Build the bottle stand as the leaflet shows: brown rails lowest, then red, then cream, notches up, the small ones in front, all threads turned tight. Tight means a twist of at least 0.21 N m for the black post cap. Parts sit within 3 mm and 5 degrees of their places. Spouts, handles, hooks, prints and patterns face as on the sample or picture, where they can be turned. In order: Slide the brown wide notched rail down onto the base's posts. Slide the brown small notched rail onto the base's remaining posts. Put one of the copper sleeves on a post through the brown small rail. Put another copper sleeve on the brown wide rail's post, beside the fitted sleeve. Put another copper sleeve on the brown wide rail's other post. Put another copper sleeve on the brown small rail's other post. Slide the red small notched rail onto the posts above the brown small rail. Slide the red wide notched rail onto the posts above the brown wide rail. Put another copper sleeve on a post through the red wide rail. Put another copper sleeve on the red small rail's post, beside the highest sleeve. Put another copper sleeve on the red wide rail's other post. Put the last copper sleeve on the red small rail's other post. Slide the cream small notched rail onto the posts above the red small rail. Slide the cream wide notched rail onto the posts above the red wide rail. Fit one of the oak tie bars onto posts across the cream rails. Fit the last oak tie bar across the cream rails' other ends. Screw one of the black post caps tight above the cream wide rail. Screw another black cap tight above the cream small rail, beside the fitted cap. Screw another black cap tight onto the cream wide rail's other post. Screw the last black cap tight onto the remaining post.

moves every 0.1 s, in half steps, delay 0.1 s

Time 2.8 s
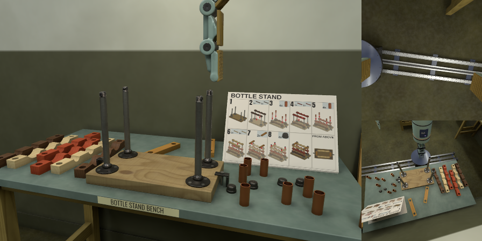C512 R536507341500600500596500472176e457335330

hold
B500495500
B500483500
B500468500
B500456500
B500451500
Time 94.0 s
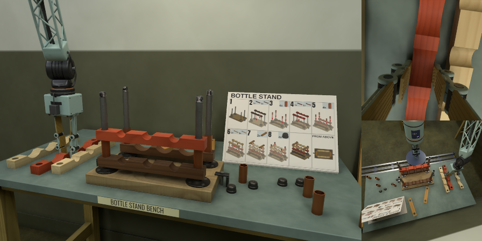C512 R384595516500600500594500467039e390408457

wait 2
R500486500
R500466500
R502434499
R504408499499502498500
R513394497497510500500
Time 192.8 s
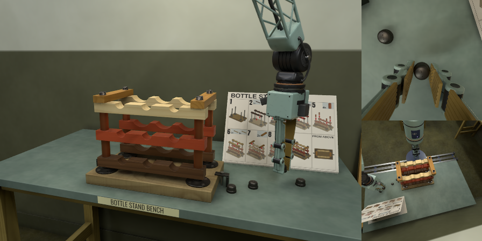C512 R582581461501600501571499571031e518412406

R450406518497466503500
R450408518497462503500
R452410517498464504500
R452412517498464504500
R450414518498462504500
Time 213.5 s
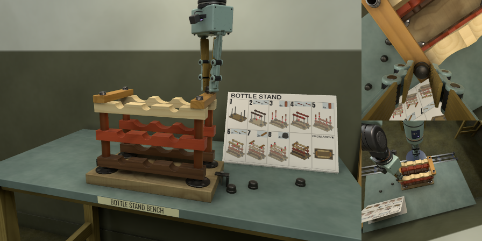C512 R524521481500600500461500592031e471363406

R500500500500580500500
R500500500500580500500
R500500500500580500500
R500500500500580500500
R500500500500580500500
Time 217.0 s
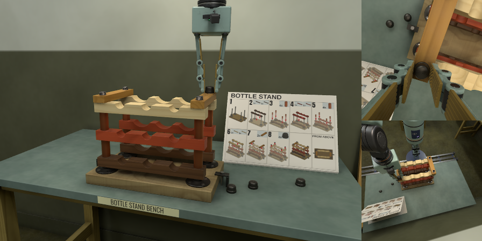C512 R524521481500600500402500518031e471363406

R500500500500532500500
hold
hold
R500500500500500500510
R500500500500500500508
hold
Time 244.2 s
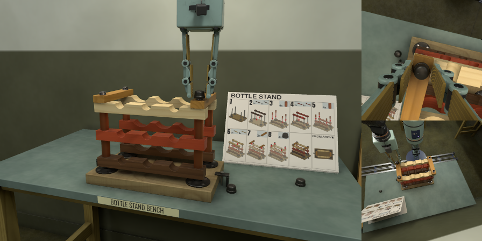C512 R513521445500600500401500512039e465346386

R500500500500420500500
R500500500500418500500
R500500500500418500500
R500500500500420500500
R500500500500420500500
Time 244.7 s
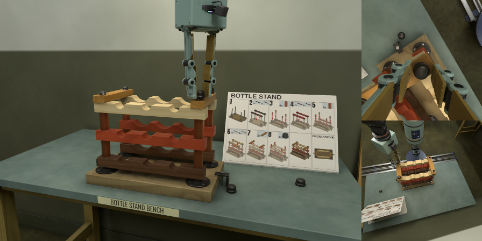C512 R513521445500600500421500439039e465346386

R500500500500420500500
R500500500500420500500
R500500500500420500500
R500500500500420500500
R500500500500418500500
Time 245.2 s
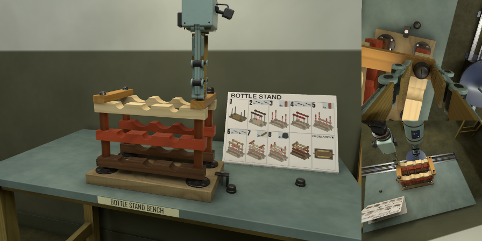C512 R513521445500600500486500401039e465346386

R500500500500418500500
R500500500500420500500
R500500500500420500500
R500500500500420500500
R500500500500420500500
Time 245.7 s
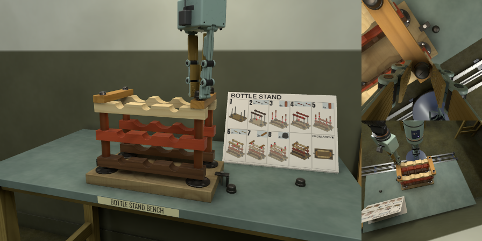C512 R513521445500600500559500419039e465346386

R500500500500420500500
R500500500500420500500
R500500500500418500500
R500500500500418500500
R502500499500420500500
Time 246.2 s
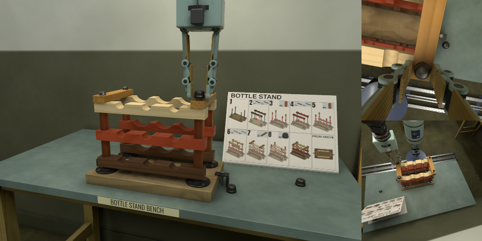C512 R513521445500600500599500484039e465346386

R502500499500420500500
R500500500500420500500
R498500501500420500500
R500500500499420498500
R500500500500420500500
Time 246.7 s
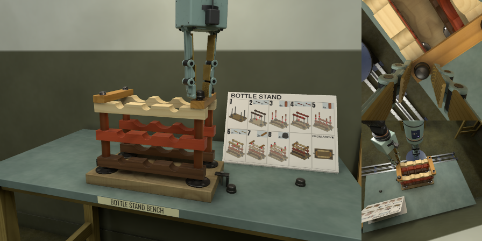C512 R513521445500600500582500557039e466346386

R500500500500418500500
R502500499500418500500
R500500500500420500500
R500500500500420500500
R500500500500420500500
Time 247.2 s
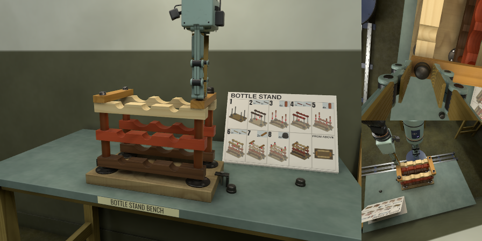C512 R513521445500600500518500598039e465346386

R500500500500420500500
R500500500500420500500
R500500500500420500500
R500500500500432500481
R500500500501464502500
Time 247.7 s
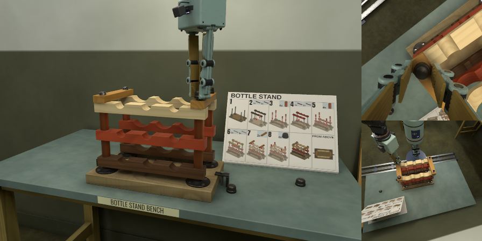C512 R513521445500600500441500581039e465346386

R500500500501494502500
R500500500500510500500
R500500500500524500500
R500500500500550500500
R500500500500572500500
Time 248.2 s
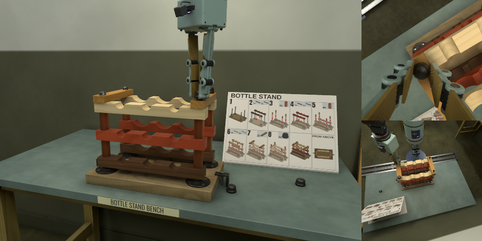C512 R513521445500600500455500589031e465346386

R500500500500580500500
R500500500500580500500
R500500500500580500500
R502500499500580500500
R502500499500580500500
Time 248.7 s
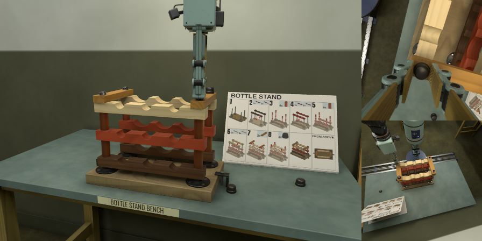C512 R513521445500600500522500598031e465346386

R500500500500580500500
R500500500500580500500
R502500499500580500500
R502500499500580500500
R502500499498580501500
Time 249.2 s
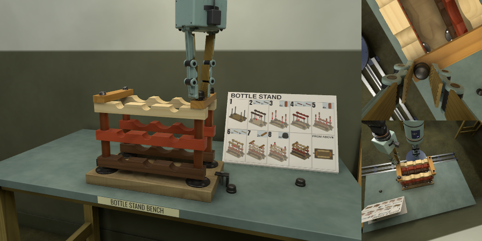C512 R513521445500600500588500548031e465346386

R499500498500580500500
R499500498500580500500
R500500497498580501500
R500500497498580501500
R499500498498580501500
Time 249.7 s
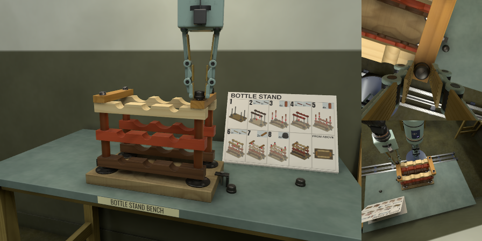C512 R513521445500600500598500481031e465346386

R499500498500580500500
R499500498500580500500
R499500498500580500500
R499500498498580501500
R499500498498580501500
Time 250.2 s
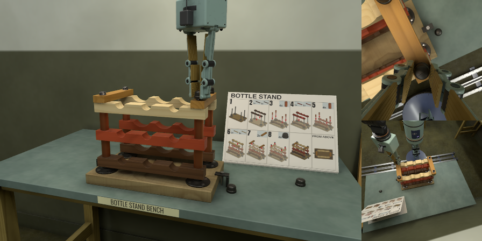C512 R513521445501600500558500418031e465346386

R499500498500580500500
R499500498500580500500
R499500498501580502500
R499500498501580502500
R499500498500580500500
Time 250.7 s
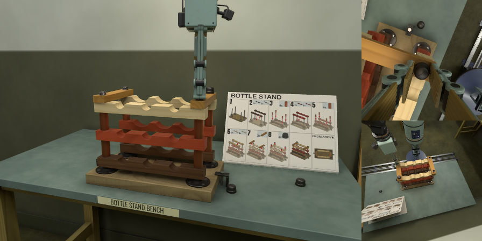C512 R513521445500600500485500401031e465346386

R500500500500580500500
R500500500501580502500
R500500500500580503500
R500500500500580500500
R500500500499580498500
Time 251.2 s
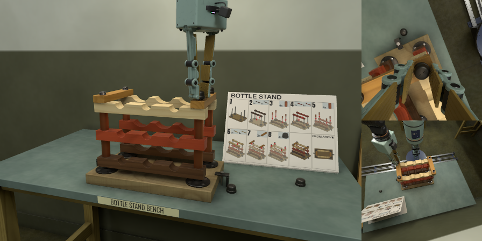C512 R513521445499600500420500439031e466346386

R500500500500580500500
R500500500501580502500
R500500500500580500500
R500500500500580500500
R500500500500578500500
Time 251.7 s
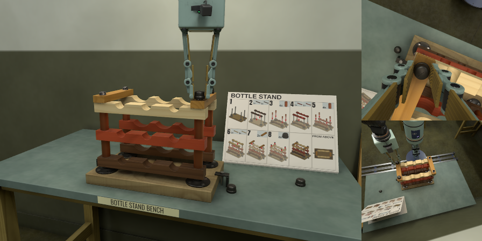C512 R513521445500600500401500511031e466346386

R500500500500560500500
R500500500500530500500
hold
hold
R500500500500500500510
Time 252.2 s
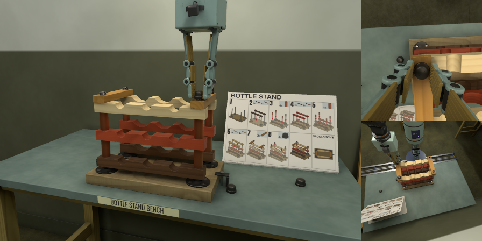C512 R513521445500600500411500546031e466346386

R500500500498500501508
hold
hold
R500500500500494500500
R500500500500464500500
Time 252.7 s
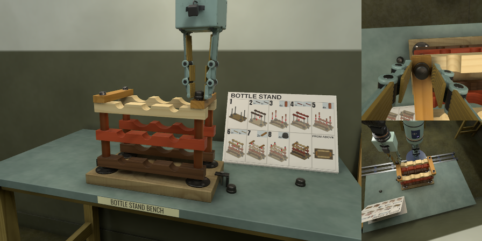C512 R513521445500600500410500544039e466346386

R500500500500434500500
R500500500500422500500
R500500500500420500500
R500500500500420500500
R500500500500420500500
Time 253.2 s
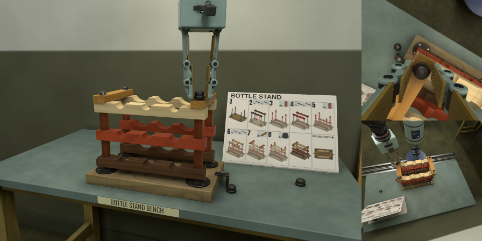C512 R513521445500600500401500483039e466346387

R500500500500418500500
R500500500500418500500
R500500500500420500500
R500500500500420500500
R500500500500420500500
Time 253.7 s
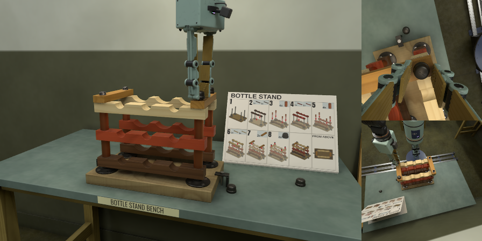C512 R513521445500600500442500419039e465346386

R500500500500420500500
R500500500500420500500
R500500500500418500500
R500500500500418500500
R500500500500420500500
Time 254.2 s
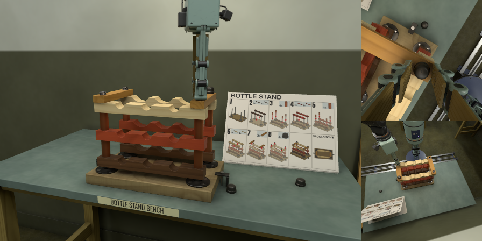C512 R513521445500600500516500401039e465346386

R500500500500420500500
R500500500498420501500
R500500500498420501500
R500500500500420500500
R500500500500420500500
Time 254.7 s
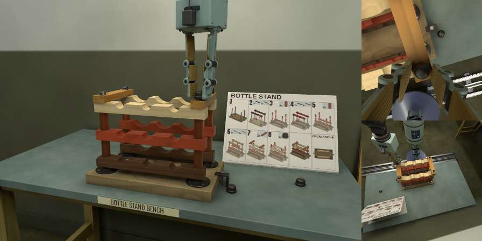C512 R513521445500600500580500440039e466346387

R500500500500420500500
R501500502500418500500
R500498500500418500500
R500500500500420500500
R500502500500420500500
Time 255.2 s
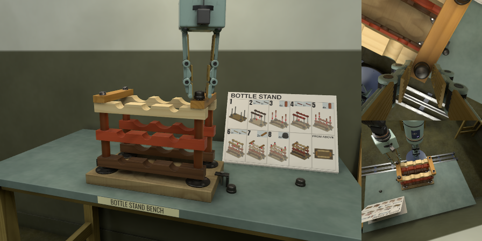C512 R513521445500600500598500521039e465346387

R500500500500420500500
R500498500500420500500
R500500500500420500500
R500500500501420502500
R500500500501418502500
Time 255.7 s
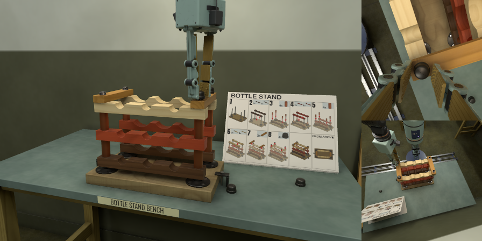C512 R513521445500600500562500579039e465346387

R502500499500418500500
R500500500500420500500
R500500500500420500500
R500500500500420500500
R500500500500420500500
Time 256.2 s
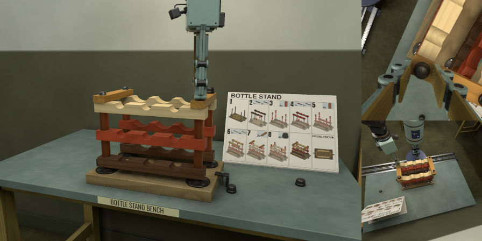C512 R513521445500600500489500599039e466346386

R500500500500420500500
R500500500500430500481
R500500500500462500500
R500500500500492500500
R500500500500508500500
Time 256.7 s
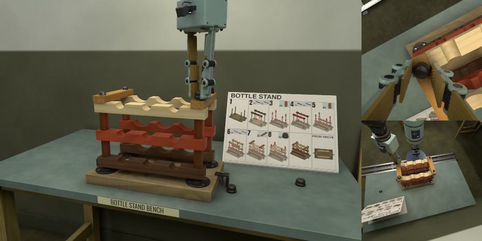C512 R513521445500600500438500579032e465346387

R500500500500522500500
R500500500500548500500
R500500500500570500500
R500500500500580500500
R500500500500580500500
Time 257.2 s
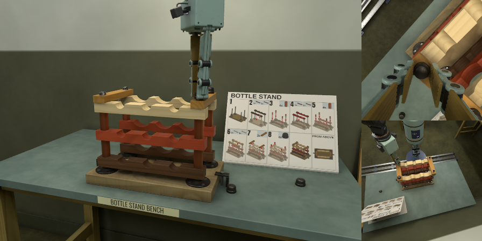C512 R513521445500600500483500599031e466346387

R500500500500580500500
R500500500500580500500
R500500500500580500500
R500500500500580500500
R500500500500580500500
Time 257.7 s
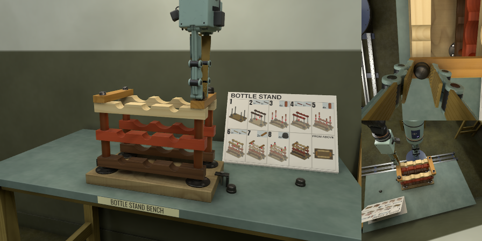C512 R513521445500600500549500587031e466346387

R500500500500580500500
R500500500500580500500
R500500500500580500500
R500500500500580500500
R500500500500580500500
